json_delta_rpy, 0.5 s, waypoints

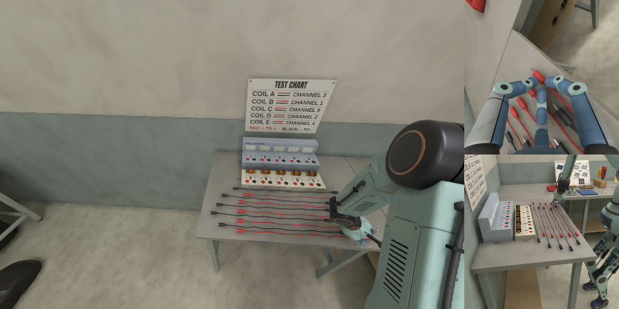R 343 -299 29, 1 -67 -74, -2 74 -67, 14, tips 0 -15 146, 13 8 147, -13 8 147. Base. Camera 56 215 691, 75 5 -66, 6 -100 0

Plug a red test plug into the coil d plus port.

{"arm": {"position": {"x": 0.6, "y": -11.1, "z": -11.5}, "rotation": {"roll": 0.0, "pitch": -0.1, "yaw": 0.1}, "thumb": {"thumb_x": 0.0, "thumb_y": -0.2, "thumb_z": 0.1}, "index": {"index_x": 0.2, "index_y": 0.3, "index_z": 0.1}, "middle": {"middle_x": -0.2, "middle_y": 0.3, "middle_z": 0.1}}, "base": {"forward": -0.1, "left": 0.0, "turn_left": 0.0}}
